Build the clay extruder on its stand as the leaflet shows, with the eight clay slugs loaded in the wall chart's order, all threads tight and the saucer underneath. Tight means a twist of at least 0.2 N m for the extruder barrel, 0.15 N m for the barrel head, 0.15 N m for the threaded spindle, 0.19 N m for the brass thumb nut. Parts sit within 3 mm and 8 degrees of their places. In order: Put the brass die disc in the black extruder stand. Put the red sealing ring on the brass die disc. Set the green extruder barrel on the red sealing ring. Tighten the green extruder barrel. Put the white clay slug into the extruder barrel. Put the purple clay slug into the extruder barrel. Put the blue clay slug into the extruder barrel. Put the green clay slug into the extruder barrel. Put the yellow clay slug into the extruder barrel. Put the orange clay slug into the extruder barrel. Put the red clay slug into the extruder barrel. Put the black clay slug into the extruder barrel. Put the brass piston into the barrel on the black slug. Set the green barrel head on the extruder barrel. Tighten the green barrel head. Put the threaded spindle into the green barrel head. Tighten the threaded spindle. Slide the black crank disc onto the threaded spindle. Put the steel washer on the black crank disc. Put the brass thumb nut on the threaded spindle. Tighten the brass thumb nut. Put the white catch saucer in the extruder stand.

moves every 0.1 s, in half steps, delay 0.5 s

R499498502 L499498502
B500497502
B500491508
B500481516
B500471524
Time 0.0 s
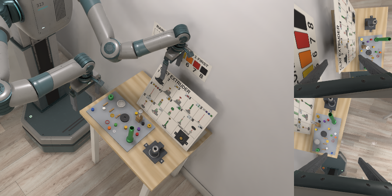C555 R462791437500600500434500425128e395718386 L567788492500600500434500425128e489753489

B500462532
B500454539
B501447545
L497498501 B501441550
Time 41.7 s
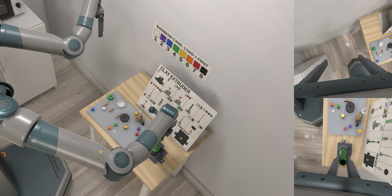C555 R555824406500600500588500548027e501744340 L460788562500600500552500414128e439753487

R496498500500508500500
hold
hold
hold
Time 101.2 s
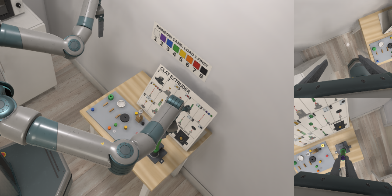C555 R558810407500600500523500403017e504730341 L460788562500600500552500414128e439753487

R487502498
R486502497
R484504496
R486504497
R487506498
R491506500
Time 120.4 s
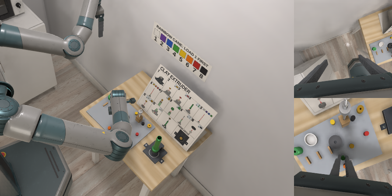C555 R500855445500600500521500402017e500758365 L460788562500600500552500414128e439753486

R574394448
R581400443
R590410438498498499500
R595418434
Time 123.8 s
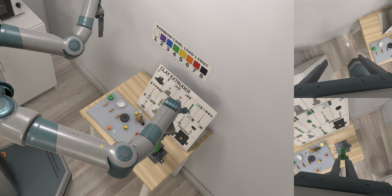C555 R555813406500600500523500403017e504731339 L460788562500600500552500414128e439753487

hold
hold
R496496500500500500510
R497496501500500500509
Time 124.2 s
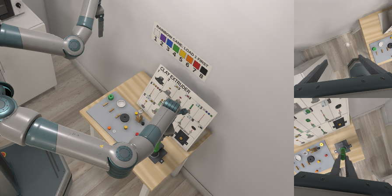C555 R555815406500600500523500403017e504731339 L460788562500600500552500414128e439753487

hold
hold
hold
hold
R494480508500504500504
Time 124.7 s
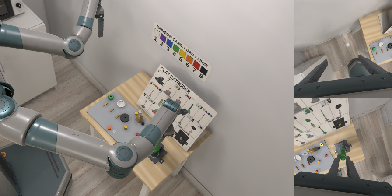C555 R555815406500600500523500403027e504732339 L460788562500600500552500414128e439753487

R488462519500506500500
R477450544500510500500
R465450572500514500500
R455462601498520499500
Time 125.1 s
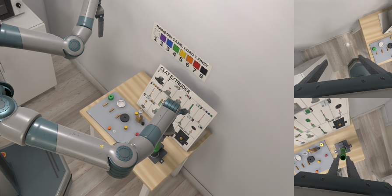C555 R555815406500600500523500403026e504732339 L460788562500600500552500414128e439753487

R448478619498524499500
R442496630500528500500
R441510632500530500500
R440524629500532500500e508518607
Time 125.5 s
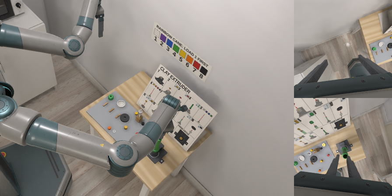C555 R553809411500600500518500402030e505729341 L460788562500600500552500414128e439753487

R441534627500532500500e503524612
R443546624501532498500e499530612
R447558621501532498500e492540613
R451572612501530498500e485546607
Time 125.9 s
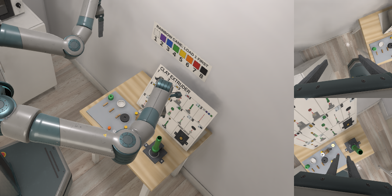C555 R544807431500600500504500400030e507730354 L460788562500600500552500414128e439753487

R455588601501528498500
R463606580501524498500
R471618561503520499500
R482624536
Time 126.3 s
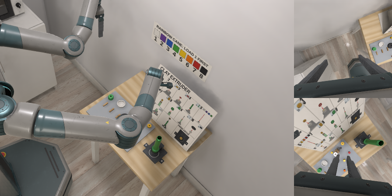C555 R537813448500600499489499401030e507732367 L460788562500600500552500414128e439753486

R489622517
R495608504501502498500
R498590499
R498566499
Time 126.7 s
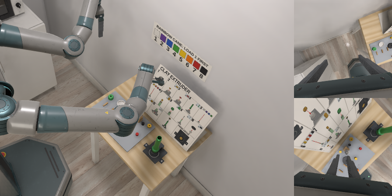C555 R530827464500600499474499404030e505740383 L460788562500600500552500414128e439753486

R496546498
R497524501
hold
hold
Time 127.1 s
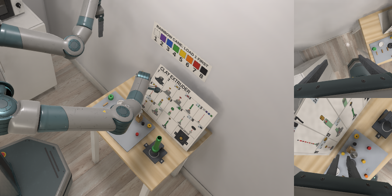C555 R529848467500600500470500405030e499753391 L460788562500600500552500414128e439753486

R498498499
hold
hold
hold
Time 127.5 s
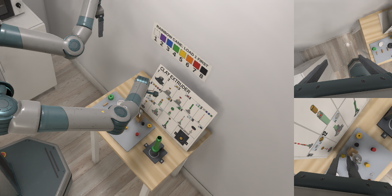C555 R529854467500600500470500405030e498756393 L460788562500600500552500414128e439753486

hold
R499498497
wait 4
R498506499
R498514499
R498520499
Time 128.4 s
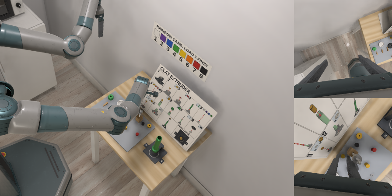C555 R529854467500600500470500405030e498756393 L460788562500600500552500414128e439753486

R498520499
R498514499
R498510499
hold
R496502500
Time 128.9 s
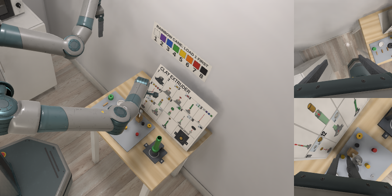C555 R529856467500600500470500405030e497757393 L460788562500600500552500414128e439753486

hold
R496498500500500500484
hold
hold
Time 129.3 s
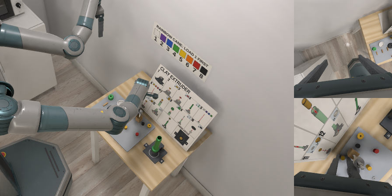C555 R529858467500600500470500405030e496759394 L460788562500600500552500414128e439753486

hold
hold
hold
R498476499
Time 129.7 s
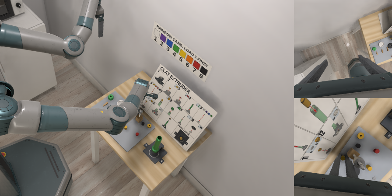C555 R529859467500600500470500405017e496759394 L460788562500600500552500414128e439753486

R498452499
R498416499
R499390497
R500368496500498500500
R501356489499494502500
R509352473499486502500
R517356455499480502500
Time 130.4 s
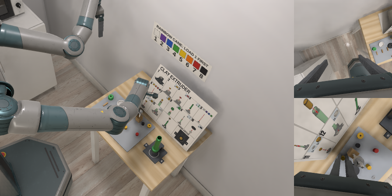C555 R529855467500600500470500405017e498756392 L460788562500600500552500414128e439753486

R528368431499476502500
R538380414499472502500
R547398396499470502500
R550414384499468502500
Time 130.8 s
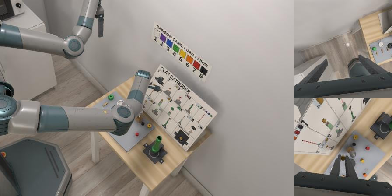C555 R529838466501600500471501404017e502748388 L460788562500600500552500414128e439753486

R556434374499466502500
R559448368500466500500
R561464365500468500500
R561478365500470500500
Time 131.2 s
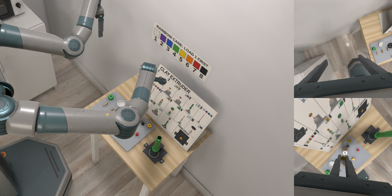C555 R533817458501600500482500402017e506736377 L460788562500600500552500414128e439753486

R559494368498472499500
R554510377498476499500
R544524397498482499500
R535534419498486499500
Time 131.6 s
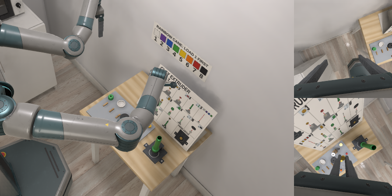C555 R543805439500600500500500400017e508729361 L460788562500600500552500414128e439753486

R520534447
R511530470
R502520487
hold
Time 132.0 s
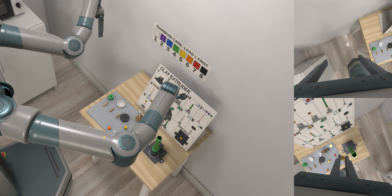C555 R553803418500600501516501401017e506727346 L460788562500600500552500414128e439753486

R498502499
hold
R497498501500500500500
hold
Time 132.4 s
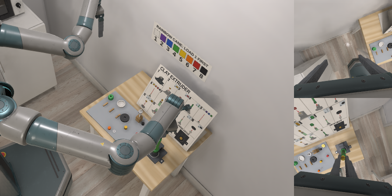C555 R558809407500600500522500403017e504729341 L460788562500600500552500414128e439753487

R496498500
R491498500
R487500498
R486500497
R486502497
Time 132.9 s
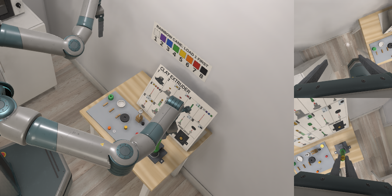C555 R558810407500600500523500403017e504730341 L460788562500600500552500414128e439753487

R486504497
R487506498
R489506499
R493508501
R495510502
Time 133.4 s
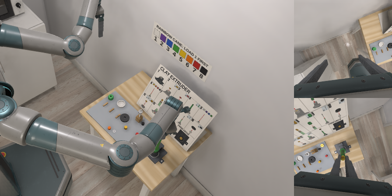C555 R556811406500600500522500403017e504730339 L460788562500600500552500414128e439753487

R495512502
R497512501
R497508501
R497504501
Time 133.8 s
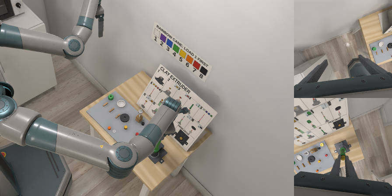C555 R555812406500600500523500403017e504731338 L460788562500600500552500414128e439753487

hold
hold
hold
hold
